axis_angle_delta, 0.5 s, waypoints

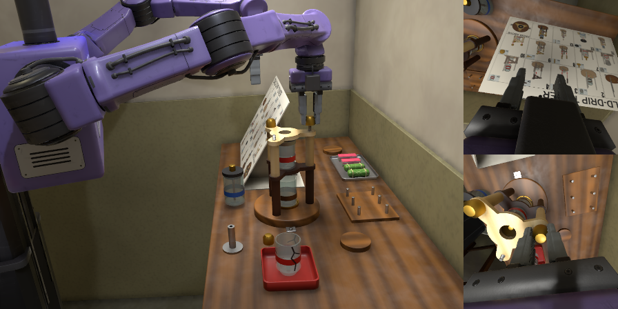R 622 -41 255, 0 0 -100, 95 -31 0, 23. L 591 255 312, 0 0 -100, 31 95 0, 50. Camera 173 -906 541, 25 90 -36, 95 -29 -7

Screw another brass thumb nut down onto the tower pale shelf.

right position: -0.1 -0.1 -1.2; rotation: 0.93 -0.37 -0.06 0.3; gripper: 1.2
left position: 0.0 0.0 0.0
